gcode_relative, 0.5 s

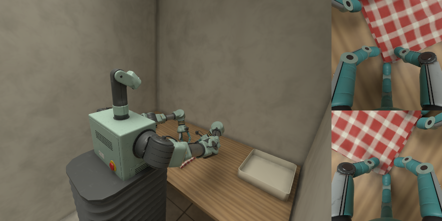R 601 -66 838, -23 45 -86, 97 0 -26, 32, tips 0 -24 147, 21 12 147, -21 12 147. L 609 61 834, -23 -45 -86, -97 0 26, 32, tips 0 24 146, 21 -12 147, -21 -12 147. Base. Camera -294 -566 1531, 68 64 -36, 69 -72 2

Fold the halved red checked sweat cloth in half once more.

T1 G91 G1 X11.3 Y-0.4 Z2.6 A0.1 B-4.3 C0.0 S37.3
T1 M100 (thumb) 0.0 -2.0 0.0
T1 M100 (index) 2.2 1.3 0.1
T1 M100 (middle) -2.0 1.8 0.0
T2 G91 G1 X11.5 Y0.5 Z2.1 A0.0 B-4.3 C0.2 S37.8
T2 M100 (thumb) 0.0 2.0 0.5
T2 M100 (index) 2.4 -2.2 0.1
T2 M100 (middle) -2.6 -1.8 0.1
